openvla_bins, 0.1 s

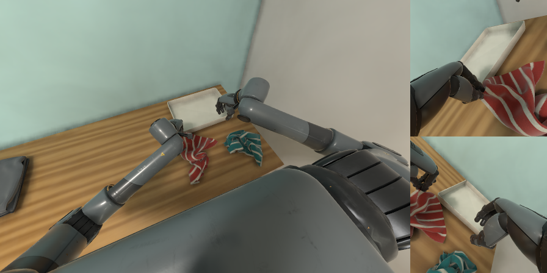R 89 -103 639, 0 54 84, -54 -71 45, 32, tips 17 22 123, 26 71 125, 6 71 125, -15 71 121. L -124 -6 682, 1 53 85, -1 85 -53, 0, tips 14 -40 124, 24 -51 125, 6 -51 125, -13 -47 121. Base. Head -22 58. Camera 1487, 0 -53 -85

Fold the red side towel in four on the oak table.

128 128 128 128 128 128 85 128 128 128 128 128 128 128 128 128 128 128 128 119 128 125 128 126 126 0 128 128 128 128 128 128 128 128 128 128 128 128 128 128 128 128 128
